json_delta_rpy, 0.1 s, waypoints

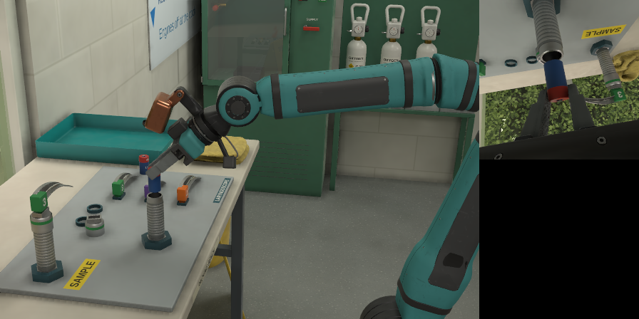R 568 122 181, 73 18 -66, -23 97 0, 24. Camera 95 1266 701, 23 -90 -38, -97 -25 1

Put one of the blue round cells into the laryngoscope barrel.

{"arm": {"position": {"x": 0.1, "y": 0.2, "z": -3.6}, "grip": 0.17}}
